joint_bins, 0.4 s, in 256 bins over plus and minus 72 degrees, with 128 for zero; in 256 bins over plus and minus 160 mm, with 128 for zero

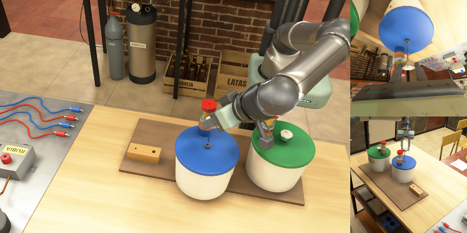R joints -13 58 -62 55 9 92 95, 601 -244 254, -39 -50 -77, 78 -62 0, 34. Torso joints 454. Base. Camera 1199 -260 803, -73 -10 -68, -18 98 6

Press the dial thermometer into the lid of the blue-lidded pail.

128 129 129 129 128 126 129 59 128 128 128 128
